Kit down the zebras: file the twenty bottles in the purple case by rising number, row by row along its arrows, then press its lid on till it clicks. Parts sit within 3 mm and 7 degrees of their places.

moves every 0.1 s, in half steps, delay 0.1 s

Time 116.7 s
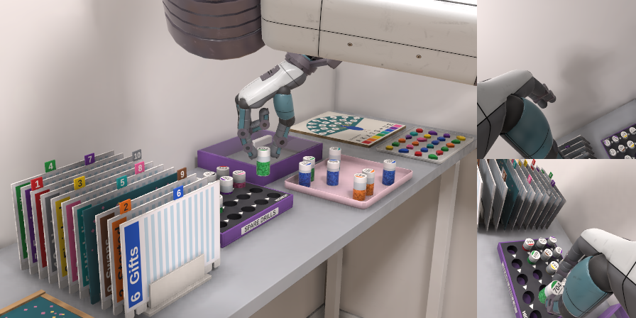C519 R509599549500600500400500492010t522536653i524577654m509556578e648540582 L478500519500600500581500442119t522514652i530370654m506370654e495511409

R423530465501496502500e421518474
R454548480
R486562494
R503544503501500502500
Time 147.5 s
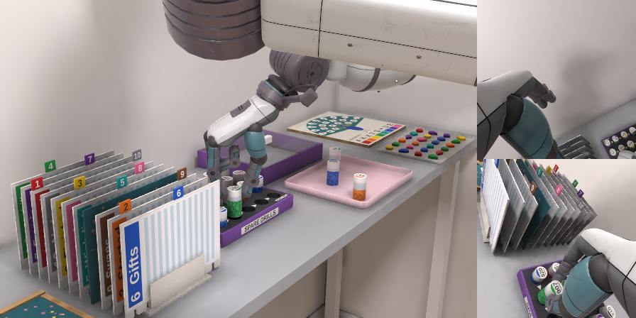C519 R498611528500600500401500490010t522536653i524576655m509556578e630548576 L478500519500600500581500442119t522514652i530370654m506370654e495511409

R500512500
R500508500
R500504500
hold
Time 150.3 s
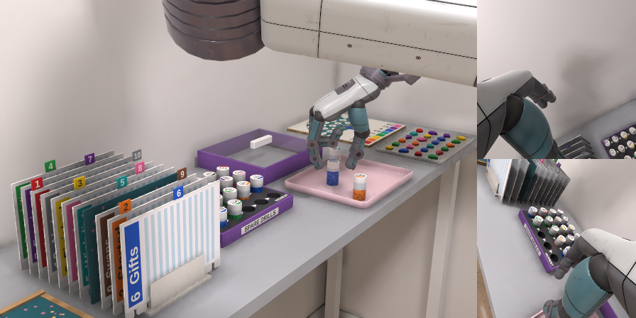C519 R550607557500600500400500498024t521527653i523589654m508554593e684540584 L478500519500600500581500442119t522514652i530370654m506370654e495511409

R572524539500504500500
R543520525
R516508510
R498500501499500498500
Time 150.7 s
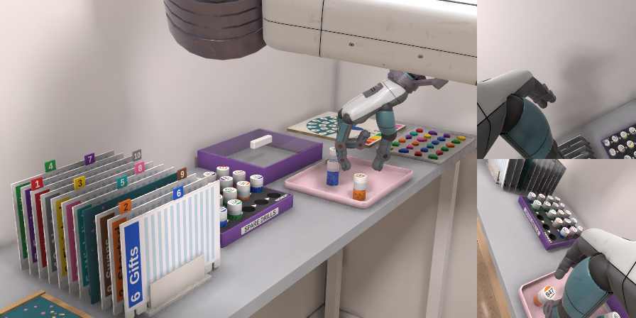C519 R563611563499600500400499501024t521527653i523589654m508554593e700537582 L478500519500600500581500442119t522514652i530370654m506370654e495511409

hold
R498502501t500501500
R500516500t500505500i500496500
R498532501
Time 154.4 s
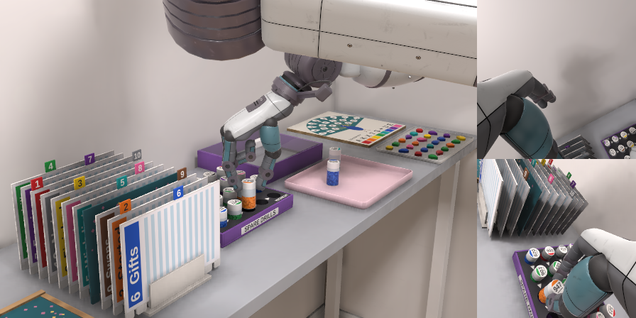C519 R505611537500600500401500490009t521538653i523578654m509555579e639547579 L478500519500600500581500442119t522514652i530370654m506370654e495511409

R500504500
R500508500
R501512502
R500512500
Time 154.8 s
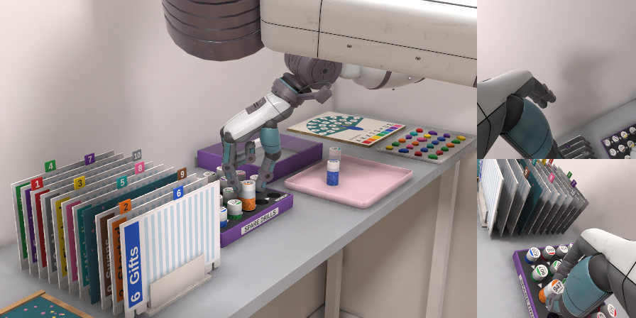C519 R505612537500600500401500490009t521538653i523578654m509555579e639548579 L478500519500600500581500442119t522514652i530370654m506370654e495511409

R500510500
hold
hold
hold
R500518500t501508498i501492498
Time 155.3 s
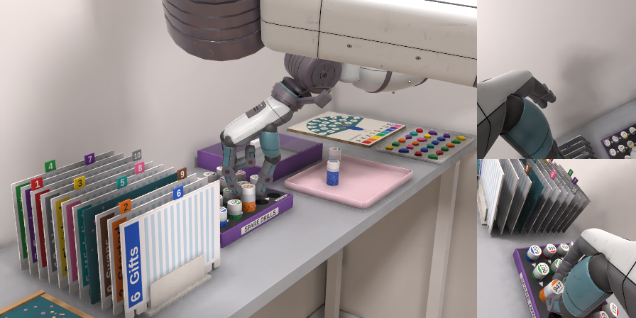C519 R505613537500600500401500490009t521538653i523578654m509555579e639549579 L478500519500600500581500442119t522514652i530370654m506370654e495511409

R500532500t499500500i500499500
R499528498t500499500i500501500e497506497
hold
Rt501500500i500501500
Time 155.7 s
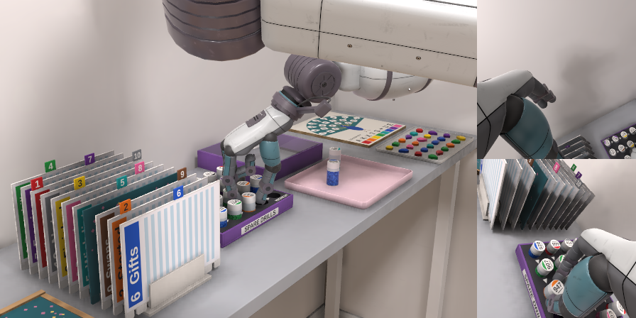C519 R505618537500600500401500490011t521536653i523579655m509555579e639550578 L478500519500600500581500442119t522514652i530370654m506370654e495511409

R502500499t501499500i500501500
Rt500495500i499505500m500500501
R501490502t500491500i499509500m500499507
R500468500i499507500m500498509
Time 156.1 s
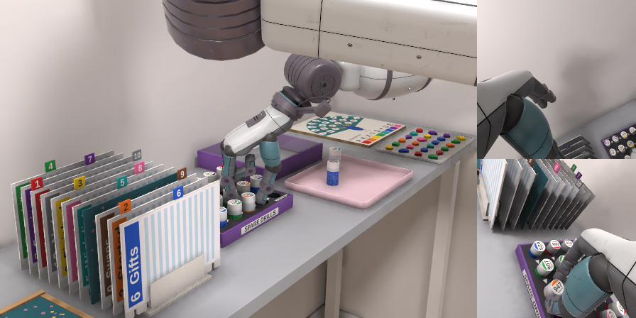C519 R505618537500600500401500490014t521534653i523582655m509555579e638550578 L478500519500600500581500442119t522514652i530370654m506370654e495511409

R504446505t500496500m500499509
R521448527500502500500m500501507
R540464557
R555484579499504498500m500500503e569478521
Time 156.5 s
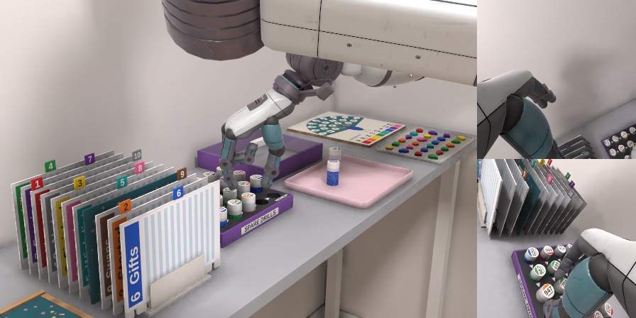C519 R506610537499600500401499490023t521527653i522589655m509553588e641546580 L477500519500600500581500442119t522514652i530370654m506370654e495511409

R561494586499504498500m500500502e575480519
R564500587e575486515
R563500585500504500500e574490511
R563500585500504500500e576490509
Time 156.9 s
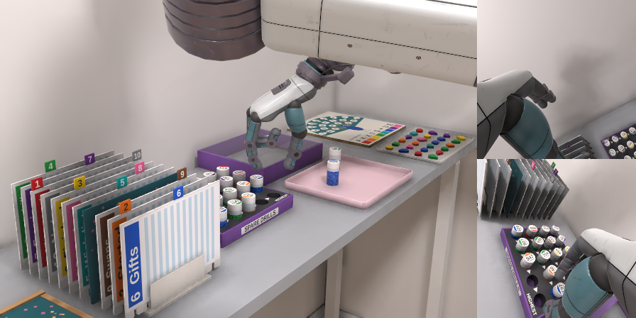C519 R519607556500600500400500493024t521527653i522589655m509554592e656543583 L478500519500600500581500442119t522514652i530370654m506370654e495511409

R563502585500504500500e571490506
R562500588499504498500
R562500588499504498500
R562500588500504500500
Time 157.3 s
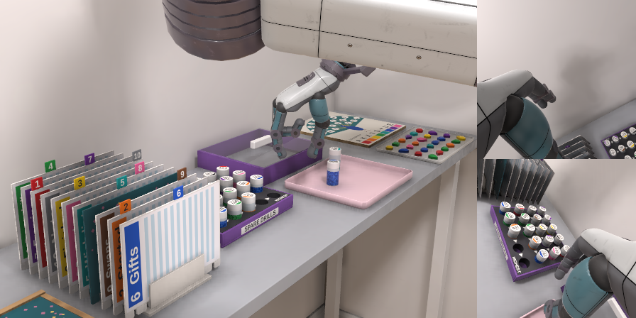C519 R532607574500600500400500496024t521527653i522589655m509554592e671541585 L478500519500600500581500442119t522514652i530370654m506370654e495511409

R562502588500504500500e560488499
R564502587
R561500586500504500500
R557514579
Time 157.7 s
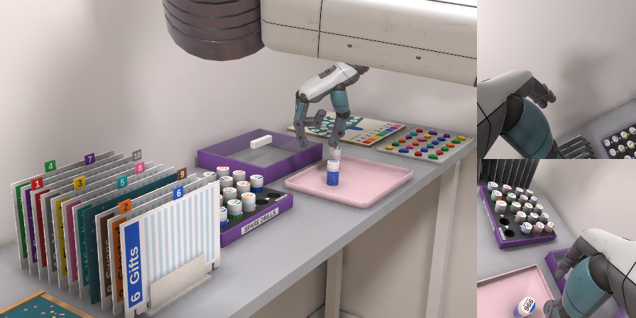C519 R546607593500600500400500498024t521527653i522589655m509554592e684539584 L478500519500600500581500442119t522514652i530370654m506370654e495511409

R548524569500504500500
R530520543
hold
hold
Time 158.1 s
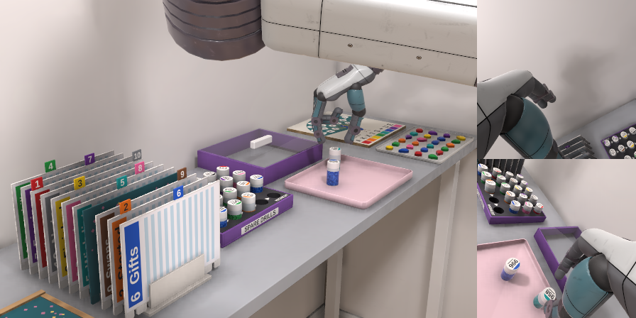C519 R556610606499600499400499501024t521527653i522589655m509554592e691540583 L478500519500600500581500442119t522514652i530370654m506370654e495511409

hold
hold
hold
R500518500t500503500i500496500
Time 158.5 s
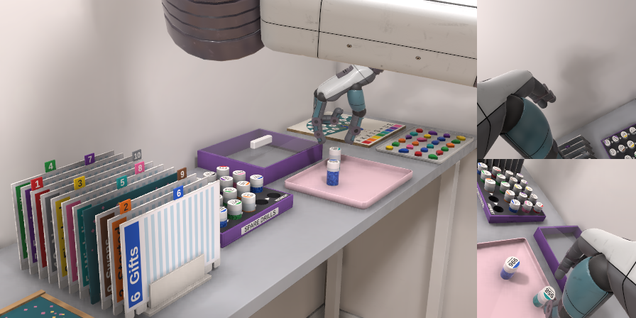C519 R556610606499600500400499501024t521527653i522589655m509554592e691540583 L478500519500600500581500442119t522514652i530370654m506370654e495511409

R498534501t500505500i500495500e492504500
R498538501
R498528501t500504500i501495500
R501518498t500503500i501495500
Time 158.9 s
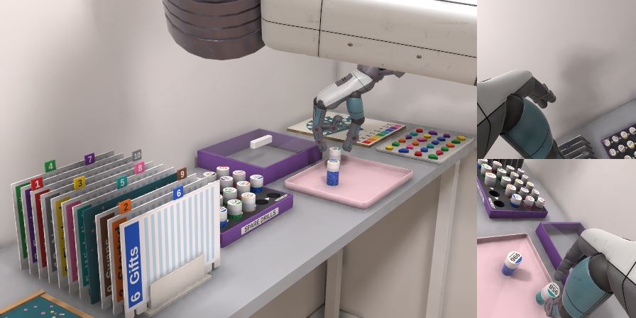C519 R556615607500600500400500501018t521531653i523585655m509554592e690540583 L478500519500600500581500442119t522514652i530370654m506370654e495511409

R500506500t500503500i501495500
R500500500t500504500i500495500
Ri500495500
Rt500499500i500499500
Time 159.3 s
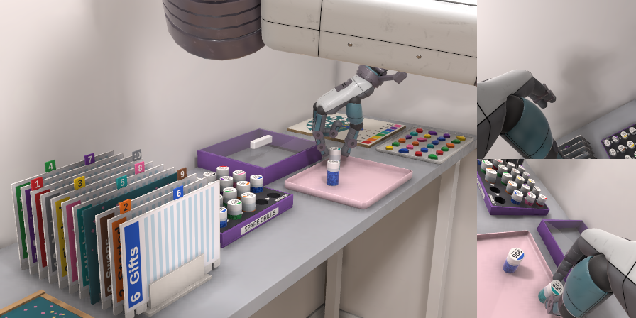C519 R556618606500600500400500501013t521534653i523580655m509554593e690541583 L478500519500600500581500442119t522514652i530370654m506370654e495511409

Rt501506499i501494498m500500499
R500498500t501513497i502488496m500500496
R500478500t502518495i503484495
R500452500m500500496
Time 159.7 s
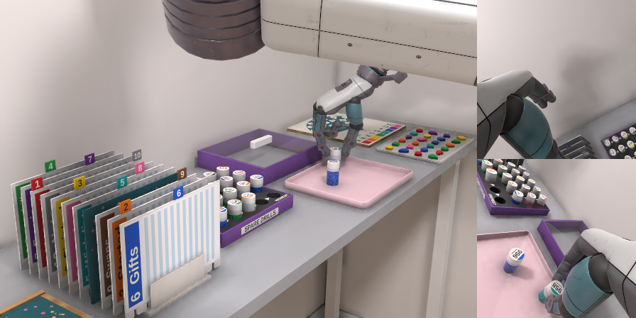C519 R556618606500600500400500501010t521535653i524577654m509554591e690541583 L478500519500600500581500442119t522514652i530370654m506370654e495511409

R500430500t502517495i503483495m500500496
R498426494i502483495m500500496
R481438472499498498500m500500496e489478505
R459458446m500500496e473484506
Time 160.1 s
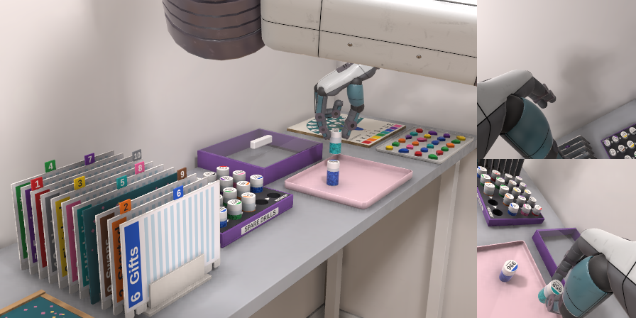C519 R555605606499600500400499501009t521537653i524577655m509554586e692538583 L478500519500600500581500442119t522514652i530370654m506370654e495511409

R443480423499496498500e460494506
R437492415500496500500m500500496
R438502410500494500500
R436500411
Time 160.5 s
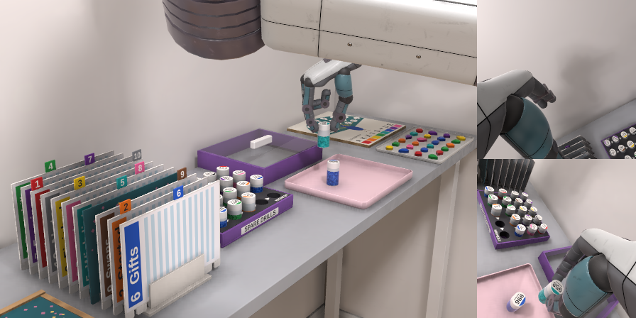C519 R545600592500600500400500498009t521537653i524577655m509554582e684536585 L478500519500600500581500442119t522514652i530370654m506370654e495511409

R436500413500496500500m500501498e438506502
R436500413500496500500e435504501
R438500412501496502500e430504498
R438500410501494502500e432508495
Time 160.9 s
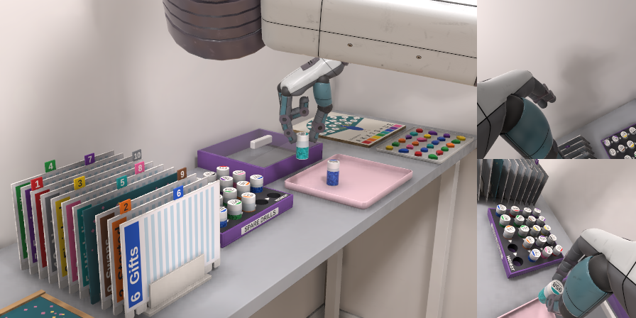C519 R533600576500600500400500495009t521537653i524577655m509555579e671538585 L478500519500600500581500442119t522514652i530370654m506370654e495511409

R438498410e427508493
R439502414498496501500e424510489
R443514421498496501500e430512488
R450530431500496500500
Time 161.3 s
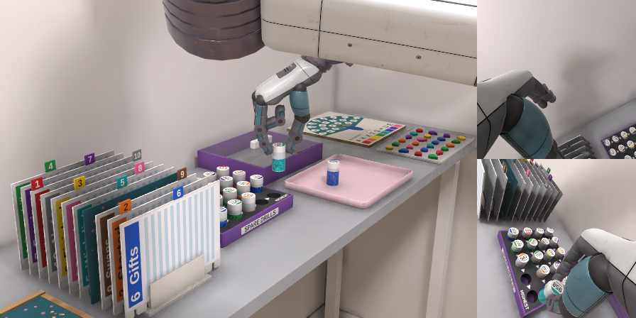C519 R518600555500600500400500492009t521537653i524577655m509555578e655540584 L478500519500600500581500442119t522514652i530370654m506370654e495511409

R471550459
R489558484
R500540500
R503514503
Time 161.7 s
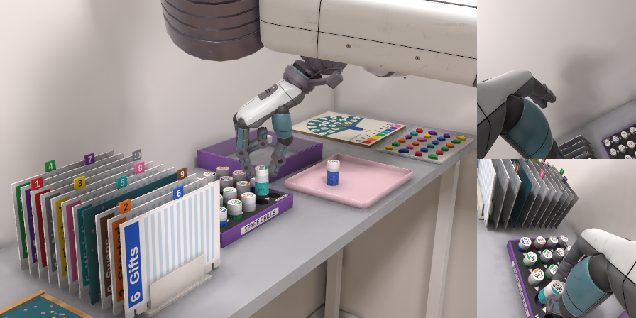C519 R511609545501600500401501490009t521537653i524577655m509555578e646545581 L477500519500600500581500442119t522514652i530370654m506370654e495511409

R501500502
hold
hold
hold
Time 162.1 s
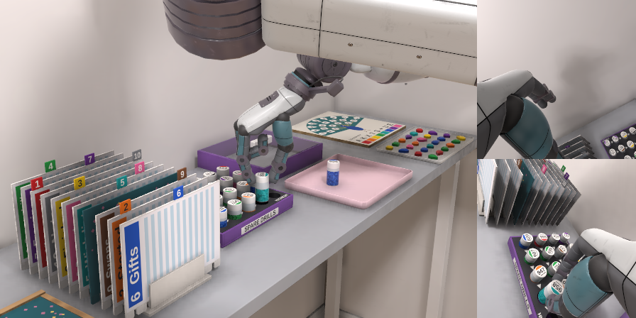C519 R511611545500600500401500490009t521537653i524577655m509555578e646546581 L478500519500600500581500442119t522514652i530370654m506370654e495511409

R501502502
R501506502
R500512500
R499514498
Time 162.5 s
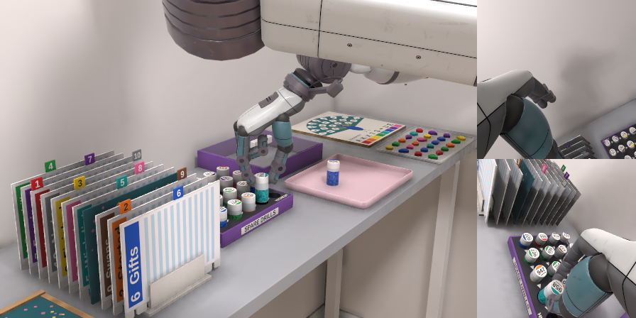C519 R511611545500600500401500490009t521537653i524577655m509555578e646546581 L478500519500600500581500442119t522514652i530370654m506370654e495511409

R500510500
hold
hold
hold
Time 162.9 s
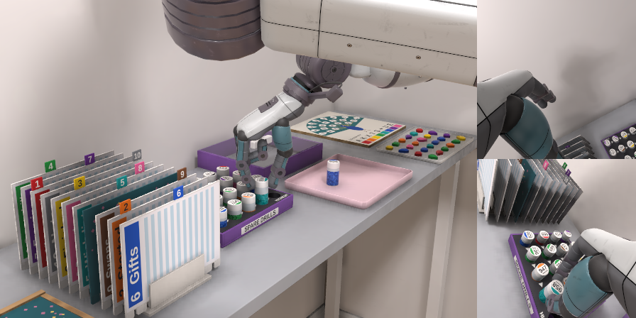C519 R511613545500600500401500490009t521537653i524577655m509555578e646547581 L478500519500600500581500442119t522514652i530370654m506370654e495511409

R500518500t502508498i501491498
R500532500t500501500i500499500e495508497
R500528500t500499500i500501500
hold
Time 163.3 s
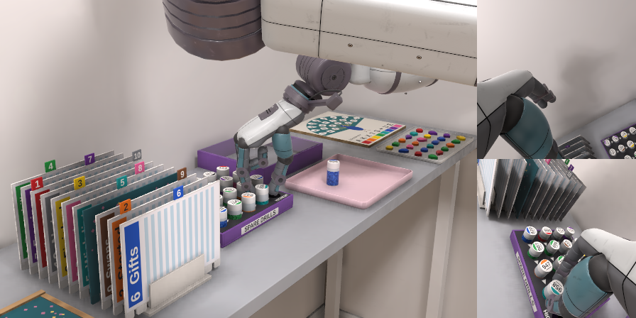C519 R511617545500600500400500490011t521536653i523578655m509555578e646548581 L478500519500600500581500442119t522514652i530370654m506370654e495511409

Rt500499500i500501500
hold
R500498500t500495500i499505500m500500501
R500492500t501491500i499511499m500499507
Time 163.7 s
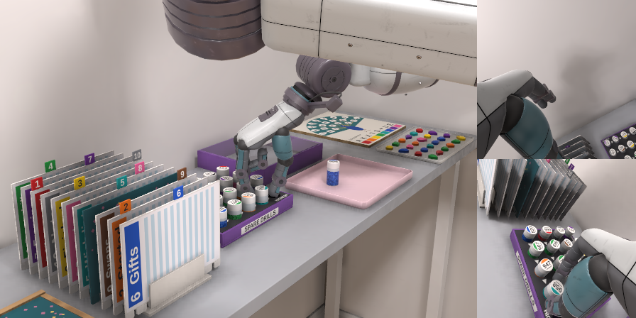C519 R511618545500600500400500490013t521534653i523580655m509555578e646548581 L478500519500600500581500442119t522514652i530370654m506370654e495511409

R500468500i499509499m500498509
R505448503t500497500i499505500m500498509
R526448525500502500500m500500507
R553464553500504500500t500501500m500501505e563474516
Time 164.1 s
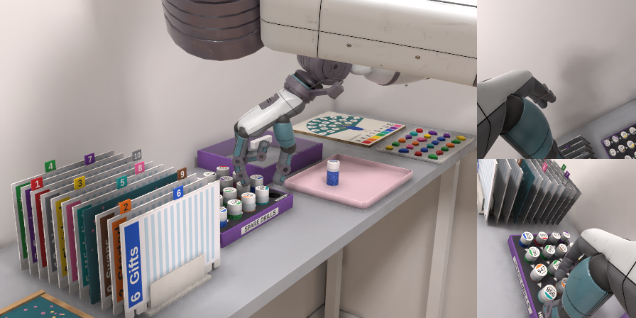C519 R512610546500600500401500490025t521526653i522589655m509553588e647546581 L477500519500600500581500442119t522514652i530370654m506370654e495511409

R574482572500506500500m500500503e584478516
R580494580500506500500m500501502e589484513
R583502582498506499500e595486509
R583502582499506498500
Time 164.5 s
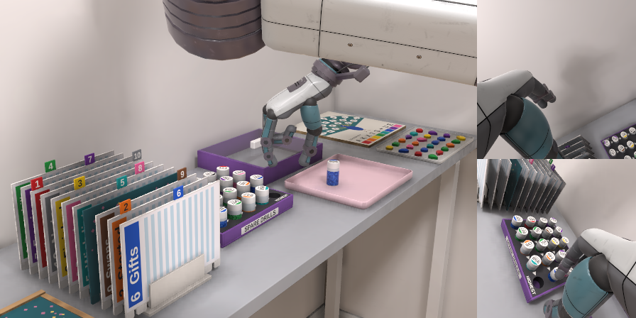C519 R527607561500600501400500494024t521527653i522589655m509554592e663542584 L478500519500600500581500442119t522514652i530370654m506370654e495511409

R582500580500506500500
R582502578500506500500
R577514575499506498500
R563524565499504498500e559492495
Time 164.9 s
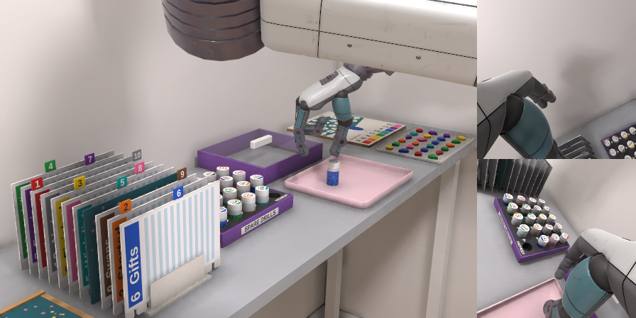C519 R545607578499600500400499499024t521527653i522589655m509555592e682540584 L478500519500600500581500442119t522514652i530370654m506370654e495511409

R537520539
R513508515500502500500
hold
hold
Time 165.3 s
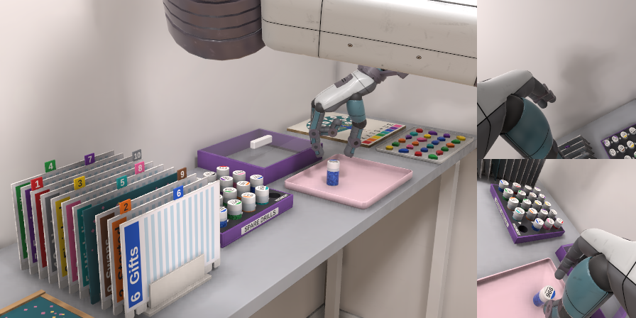C519 R552611584500600500400500501024t521527653i522589655m509555593e690539584 L478500519500600500581500442119t522514652i530370654m506370654e495511409

R498516501t500501500i500497500
R498532501t500505500i501494500
R500538500i501494500
R499530498t500504500i501494500
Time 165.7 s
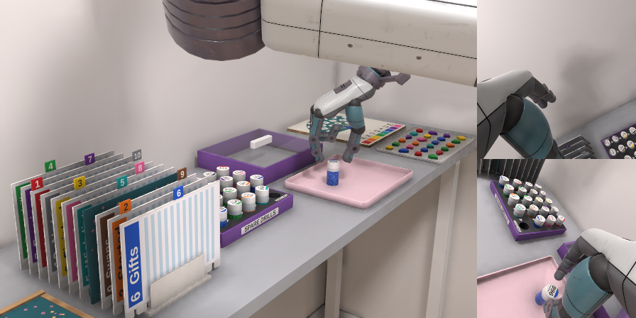C519 R552615584500600500400500501020t521530653i523585655m509555593e690540583 L478500519500600500581500442119t522514652i530370654m506370654e495511409

R499516498t500504500i501494500
Ri501494500
R500500500t500504500i501494500
Rt500504500i500494500
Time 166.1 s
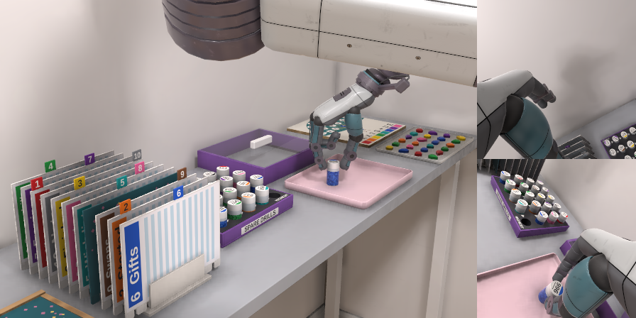C519 R551618584500600500400500501013t522534653i524579655m509555593e689541583 L478500519500600500581500442119t522514652i530370654m506370654e495511409

Rt500503499i500496499
Rt501509498i501491497m500500497
R500498500t501516496i502485495m500499496
R500478500t502517495i503484494
R500454500t502518495i503483494m500500496
